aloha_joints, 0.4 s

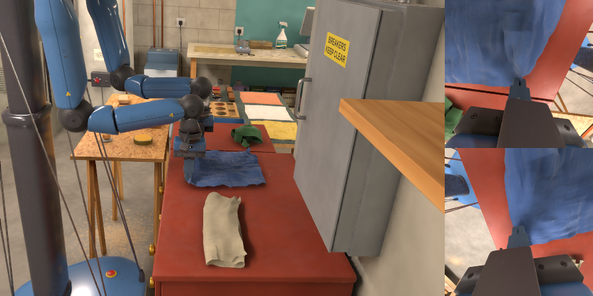R joints -6 -3 104 0 -102 -85, 414 -178 945, -1 0 -100, 100 2 -1, 1. L joints -27 9 91 0 -100 -64, 447 29 948, 0 1 -100, -100 2 0, 3. Torso joints 844. Base. Camera 418 -1291 1530, 8 91 -40, 100 -6 6
[-0.474, 0.154, 1.584, -0.006, -1.738, -1.116, 0.03, -0.112, -0.050, 1.816, 0.001, -1.774, -1.483, 0.01, 0.844, 0.000, 0.000, 0.000]

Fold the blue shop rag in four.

[-0.485, 0.133, 1.620, -0.003, -1.761, -1.097, 0.01, -0.110, -0.052, 1.828, 0.001, -1.786, -1.475, 0.00, 0.844, 0.000, 0.000, 0.000]
